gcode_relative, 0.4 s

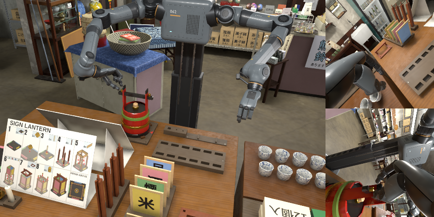R 463 -258 282, -8 65 -76, -93 22 29, 8, tips 16 29 124, 25 64 125, 6 44 75, -13 41 66. L 554 391 274, 0 0 -100, -99 17 0, 7, tips 16 -30 123, 25 -63 125, 6 -44 75, -13 -40 66. Base. Camera 1661 328 938, -82 -23 -51, -29 96 4

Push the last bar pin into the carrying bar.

T1 G91 G1 X1.3 Y4.8 Z-7.6 A0.0 B0.0 C0.0 S7.8
T2 G91 G1 X0.0 Y0.0 Z0.0 A0.0 B0.0 C0.0 S7.3
